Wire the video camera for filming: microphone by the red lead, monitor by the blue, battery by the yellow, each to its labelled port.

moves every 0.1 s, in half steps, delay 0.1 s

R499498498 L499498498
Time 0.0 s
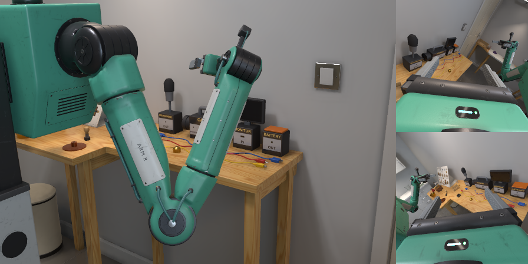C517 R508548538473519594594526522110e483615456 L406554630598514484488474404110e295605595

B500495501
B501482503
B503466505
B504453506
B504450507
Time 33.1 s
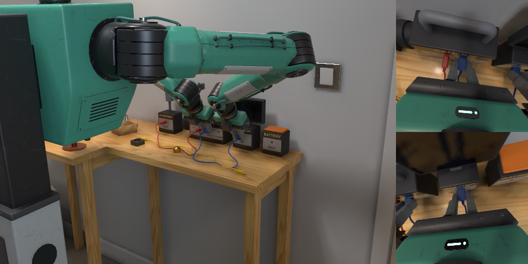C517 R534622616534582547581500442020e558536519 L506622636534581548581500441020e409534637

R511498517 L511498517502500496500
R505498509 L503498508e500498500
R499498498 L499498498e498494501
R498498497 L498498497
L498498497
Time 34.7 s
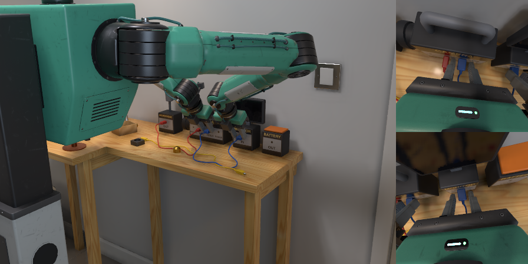C517 R534620616534581548581500442029e558535518 L506620636535580549581500441032e408532637

R490452465500512500500 L461454492500490500500
R493460452500524500500 L440460504500478500500
R498472443498532501500 L421472516500468500500e460484517
R502480438497538500500e504498492 L410482525498464501500e454486516
R503482439497540500500e502496496 L409482526498464501500e453488514
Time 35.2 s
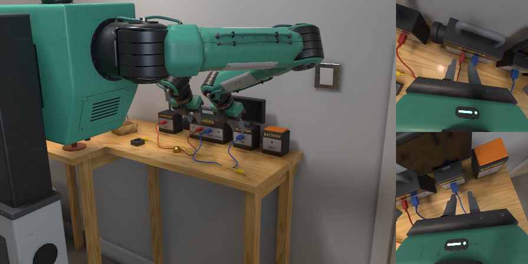C517 R533611605542581541569500428028e561530514 L492611637527580554590500456028e400527640

R501484443498540501500 L413484522498462501500e454492513
R498486448498538501500e502498499 L419486520500462500500e460496511
R494494451498538501500e497510505 L427492517500462500500e465500507
R491500456498540501500 L433496515498462501500e474504505
R490502465498540501500 L445496510498462501500
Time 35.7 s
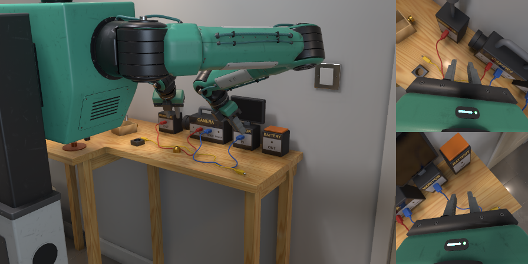C517 R532608591553582523540500408028e561530513 L471608643508581559599499488028e389524643

R488506469498540501500 L452500507500462500500
R486508473499538498500 L462504504500464500500
R485510474499538498500 L470508501500464500500
R483510475500540500500 L478510497500462500500
R483512475500540500500 L482512496500462500500
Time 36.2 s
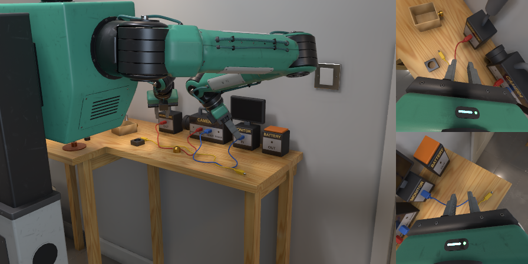C517 R529610584557582503506500400028e559535517 L461609645488581557598499521028e386527644

R483510475500538500500 L485514497500464500500e523520494
R483512472498538501500e490520516 L483514495500464500500e521516494
R482510474498540501500 L483514495500462500500
R481510476500540500500 L483512495500462500500
R481510476500538500500 L485512494500464500500
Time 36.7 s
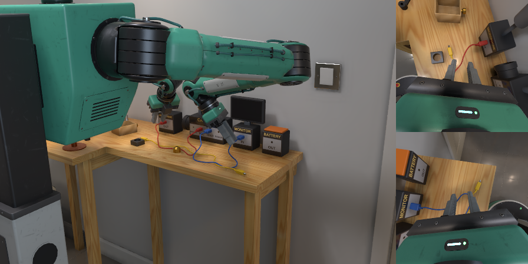C517 R525614578554582483470500404028e556541521 L457613644470581550585500553028e390532643

R482510474500538500500e493512508 L484514492500464500500
R480510475500540500500e493498513 L484514492500462500500
R481510476500538500500 L485512494500464500500
R482508481500530500500e495536494 L488510494500470500500
R489506486500522500500e493576478 L492506496499478498500
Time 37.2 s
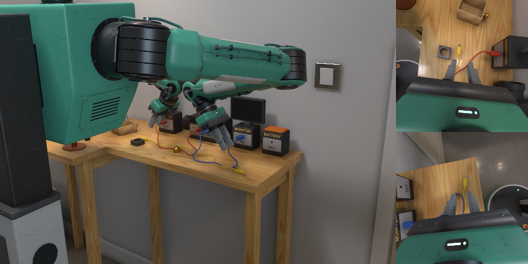C517 R520617572546582466440500420028e554544523 L453617643455581537564500577028e392538642

R495502491500512500500e493568478 L495502497
L496500498500496500500
hold
R499498498500500500500
hold
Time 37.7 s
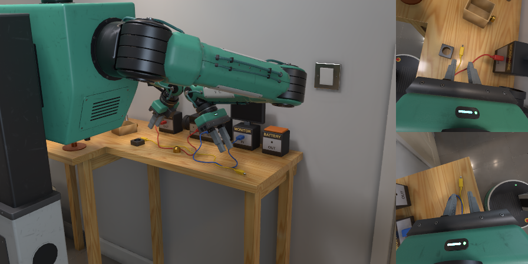C517 R519617571543582463434500425028e553555519 L453617643453582533558500582028e392539642

R499498498
R500500497 L499500498
R507508492e504488499 L491508505
R516518485500498500500e511478494 L480518510500502500500
R527530476 L468530520
R535540470500498500500 L460538527500502500500
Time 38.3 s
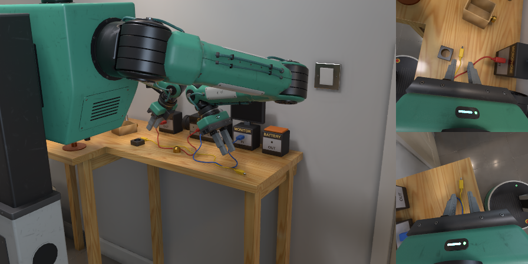C517 R522620569543583463435500424028e555553519 L450620644453582533558500581028e391540642

R537544469500498500500 L460540527502502499500
R532540472500498500500 L466538522
R519532482 L480532513500502500500
R507526492 L492524506
R499522498 L499520498
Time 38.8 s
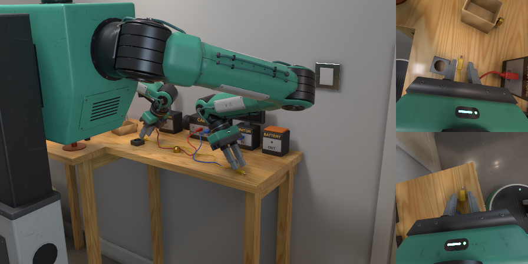C517 R530630563543582463436500423028e558555511 L443630650454582534560500580028e384544643

R499520498 L499520498
R499512498 L499512498
hold
hold
R499502498501498502472 L499506498500500500472
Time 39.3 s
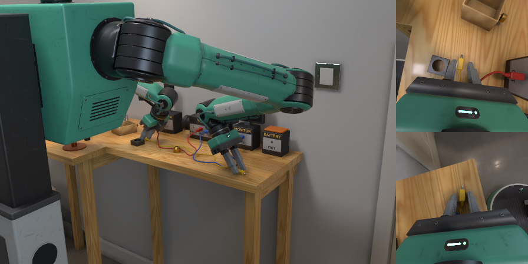C517 R530633563544582464436500423027e557557511 L443633650454582534560500580028e385546642

hold
hold
hold
R500496500 L497498500499502498500
R500484500500496500500 L497484500499504498500
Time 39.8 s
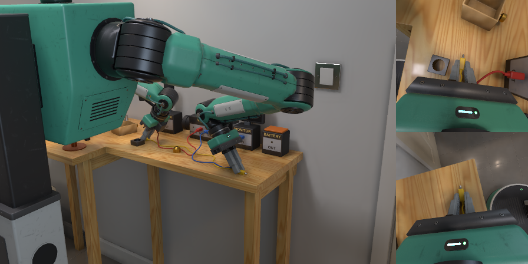C517 R529633563543583464437500423013e557557511 L443633650453581535560500580013e385546642

R500458500500490500500 L498454501500510500500
R499426498500484500500 L500418500500518500500e483448511
R499406498500478500500 L502398496500524500500e479434512
R500398500500476500500e517434499 L500390497500526500500e475432507
R497404500500474500500e516426500 L499398493500526500500e475440504
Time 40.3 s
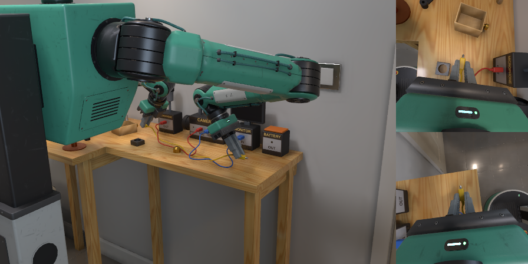C517 R530618563548583470447500415013e560550510 L443616650459582541571500571013e381536644

R495412497499472498500e513432497 L495410484500526500500e473448508
R490426485499472498500 L489430463500526500500
R486440476500472500500 L481448444500524500500
R477458465500470500500 L473468424498524501500
R471474457500468500500 L467484409498526501500
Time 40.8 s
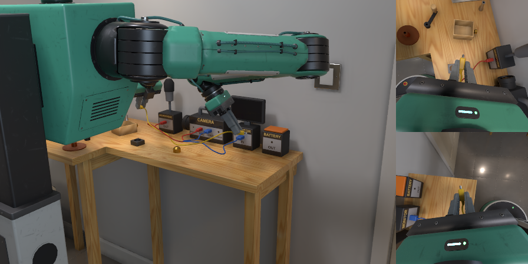C517 R528599560554583483470500405013e564535507 L440597642470582549585499552013e373524645

R469490453500466500500 L469496402500526500500e500500500
R472498458500466500500 L475500403500526500500e519498498
R478504466500466500500 L491502408498526501500
R487506474500466500500 L509504414498528501500
R498510484500466500500e509490470 L531510422500528500500
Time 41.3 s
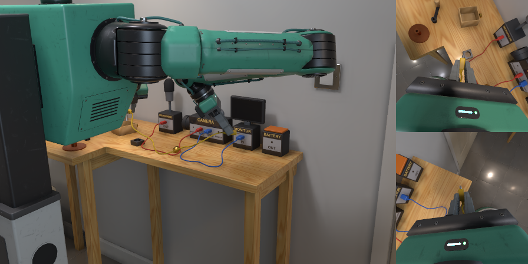C517 R521597551556583500500500400013e566533501 L434596618483582555595500530013e374523645

R506510498500466500500 L550508430500530500500
R512512506500466500500 L570510440500532500500
R516516513500464500500 L586514448500534500500e592508478
R522518521500466500500 L596516460500534500500e587504475
R526520530501466502500 L599518473500534500500e573502476
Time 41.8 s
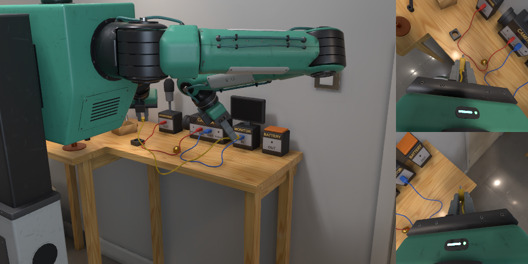C517 R524601552554583517531499405013e568531492 L451600602499582558600500502013e395526642

R531524539501466502500 L597522487500536500500e557504478
R535528548500466500500e505494471 L594528500499536498500e542504482
R540532558500464500500e501494482 L594532516499536498500e530502489
R543534565503464500500e500494487 L593536531500534497500
R547538570503466500500e501500494 L589540542500534497500
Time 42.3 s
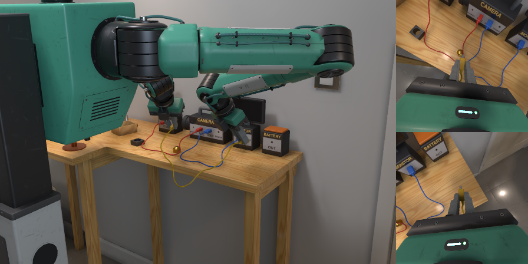C517 R534609564545583532559499419013e569529484 L477607601516582555596501472013e410527636

R550538573503466500500e498504504 L588540548499534498500
R548538574500468500500e498506514 L585542553500534500500
R547536573500470500500e497504522 L583540554499534498500
R541530562501478502500e495508527 L570536550499526498500
R532520551503488500500e495508527 L551524549500514497500
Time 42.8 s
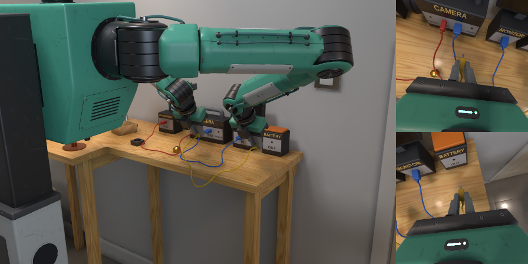C517 R547619582534583544579499439013e569530486 L500618613531582548584500445013e414530635

R523512535e495506527 L532514541
R514508524e496506524 L518510532502502499500
R510504515e496504518 L508506519
L502500509
hold
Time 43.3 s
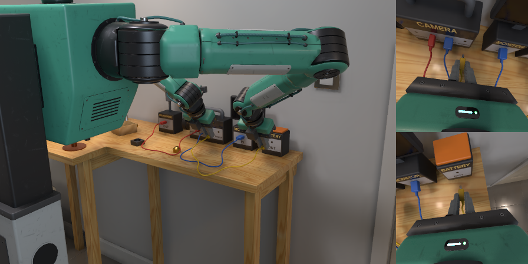C517 R553622590533583546581500442013e568531490 L508622621534582547581500442013e415532634

hold
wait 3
R496498501 L496498501
hold
hold
hold
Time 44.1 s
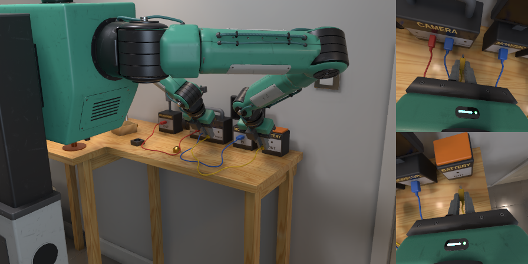C517 R552622590533583546581500442013e568531491 L507622621534581547581500442013e415532634

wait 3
R502498509 L503496508
R508498517 L509496518
R515498529 L517498528
R519498534 L519498531
R515498529 L517498525
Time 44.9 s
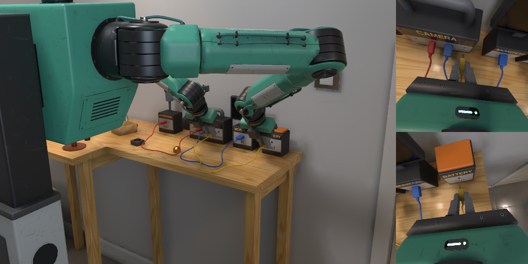C517 R555622594533583545581500442013e568531493 L510622625534582547581500442013e415533634

R510496520 L511496517
R508496514e497494515 L507496512
R507496512 L506496513
L504496512
hold
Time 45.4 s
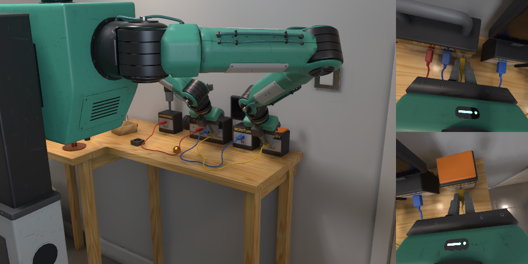C517 R558622598533583545581500441013e567531497 L513622628533582546581500442013e416533633

hold
R506498511 L506496513
R510498515 L509496518
R510498520 L513496523
R510498520 L515496526
hold
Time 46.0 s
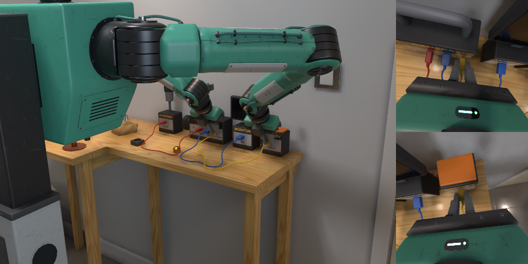C517 R558622599532583545581500442013e566531498 L513622629532583545581500442013e417534633

R511498517
R503498508 L505496509
R497498500 L497498500
R496498498 L496496498
hold
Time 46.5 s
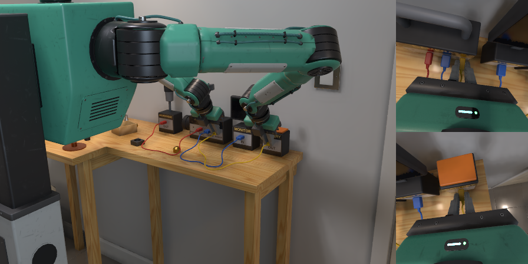C517 R558622599533583545581500442013e567531497 L514622630533582546581500442013e417534633

hold
hold
L497496502
R500498503500500500512 L498496504502500499512
hold
hold
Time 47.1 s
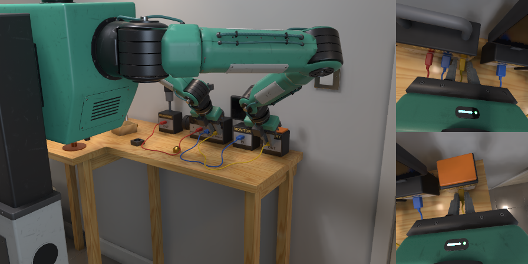C517 R559622599533583545581500442022e567531497 L514621630534582547581500442025e416534633

L499500498
R496494498 L498498497e508494497
R493484495 L495486494e504488499
R490470490502500499540e502480496 L490470490500500500540
R485454481500500500540 L482452481499500498540
